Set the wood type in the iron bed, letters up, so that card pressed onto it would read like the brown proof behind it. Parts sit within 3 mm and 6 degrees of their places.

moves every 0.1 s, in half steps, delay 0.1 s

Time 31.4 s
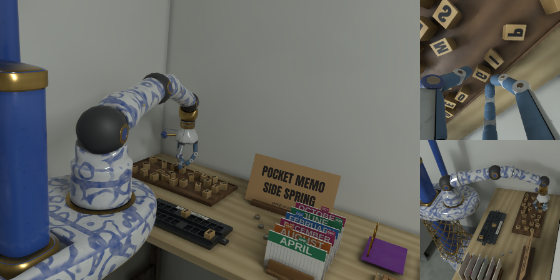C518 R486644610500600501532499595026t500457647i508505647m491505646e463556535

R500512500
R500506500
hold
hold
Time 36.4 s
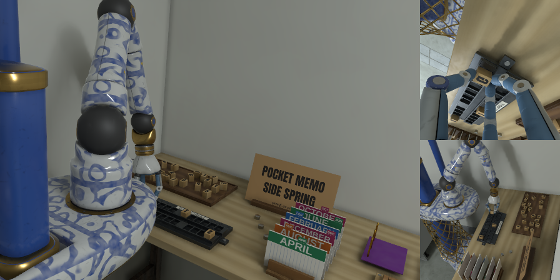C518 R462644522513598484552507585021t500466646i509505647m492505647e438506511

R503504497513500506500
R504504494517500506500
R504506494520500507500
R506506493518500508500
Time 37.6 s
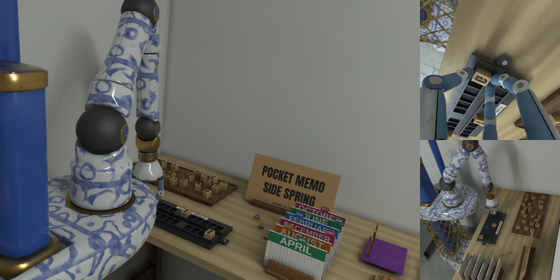C518 R463646522505600502552496585025t500459646i509505647m492505646e454503507

Rt500499500
Rt500502500
Rt500503500i500500499m501500500
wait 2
R501498502
R501494502
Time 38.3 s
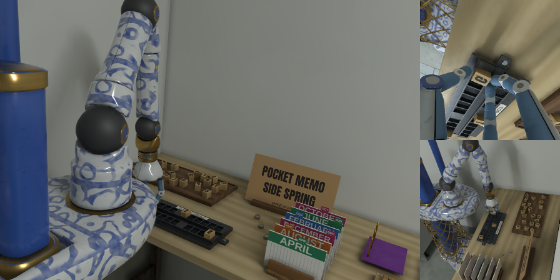C518 R463646521505600502552496585026t500457646i508505646m492505646e453503507

R501480502
R506466504
R526456524500494500500
R550458545498488501500
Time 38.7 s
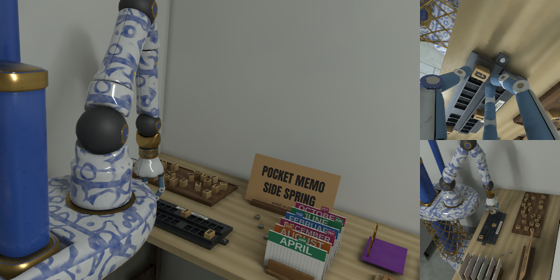C518 R464642522505600502552496585026t500457646i508505646m492505646e452500504

R572472564498484501500
R582486573498484501500
R585496576498484501500
R586498578498484501500
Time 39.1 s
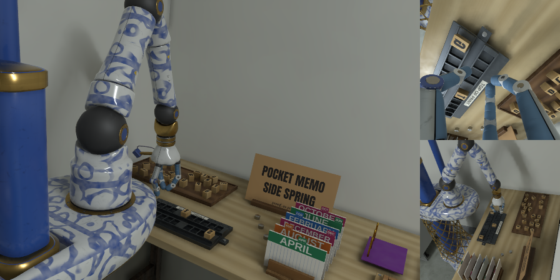C518 R477636534504600501543497590026t500457646i508505646m492505646e458499502

R586496578499482503500e544536530
R583496577501482502500e544540530
R583496577500484500500
R585498576500484500500
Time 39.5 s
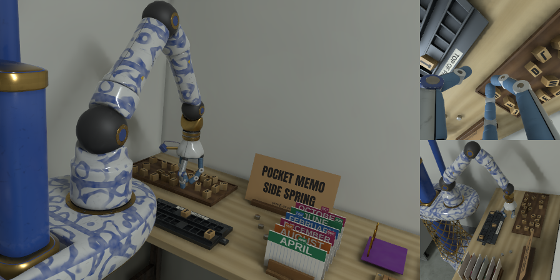C518 R494635551501600500532499595026t500457646i508505646m492505646e468507508

R585498576500484500500
R585498576502484499500
R581500576502484499500
R574504570501484502500
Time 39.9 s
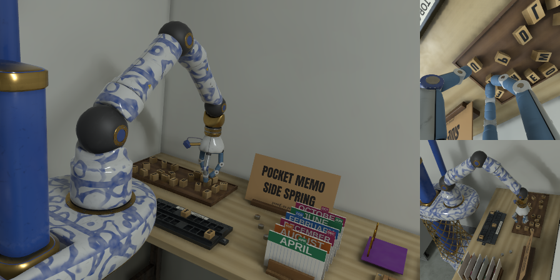C518 R512635567501600499520500598026t500457646i508505646m492505646e478519515

R556510551501488502500
R536514531502492499500
R514510514
R504504505
